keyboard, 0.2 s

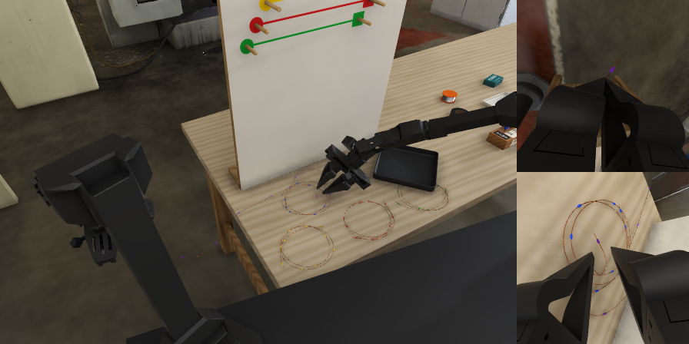R 147 678 673, -69 72 -7, -72 -68 16, 22. L -366 645 476, -12 96 25, -32 -28 91, 0. Camera 1476, -3 67 74, 100 5 0

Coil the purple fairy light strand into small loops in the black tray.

R> a8 f12 s1 i2 q1 l3
